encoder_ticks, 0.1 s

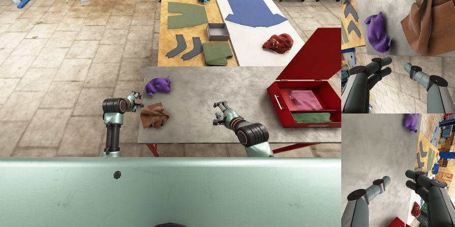R joints -31 21 138 14 -54 5, 419 -240 1071, 75 16 -64, 63 14 77, 30, tips 0 -24 145, 12 23 147, -12 23 146. L joints -6 -2 113 7 -70 -14, 517 196 1004, 61 -14 -78, -76 18 -62, 23, tips 0 20 144, 12 -20 145, -12 -21 145. Torso joints 896. Base. Head 0 63. Camera 115 -1 1638, 45 0 -89, 0 -100 0
1690,2288,3616,2213,1434,2102,30,0,-24,145,12,23,147,-12,23,146,1975,2025,3339,2130,1256,1887,23,0,20,144,12,-20,145,-12,-21,145,896,0,0,2048,2049,2766

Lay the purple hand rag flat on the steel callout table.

1690,2289,3615,2214,1434,2103,30,0,-24,145,12,23,147,-12,23,146,2058,1988,3227,2085,1241,1877,18,0,16,143,12,-17,145,-12,-17,145,896,0,0,2048,2047,2765
